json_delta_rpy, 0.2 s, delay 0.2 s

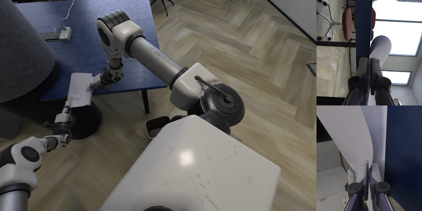R 708 -175 768, 61 61 -50, -35 -36 -87, 1. L 736 -38 750, 70 -72 -2, 2 -1 100, 2. Camera 96 -53 1414, 29 -38 -88, -80 -60 0

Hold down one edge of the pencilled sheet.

{"right": {"position": {"x": -10.9, "y": -9.6, "z": 9.9}, "grip": 0.15}, "left": {"grip": 0.04}}
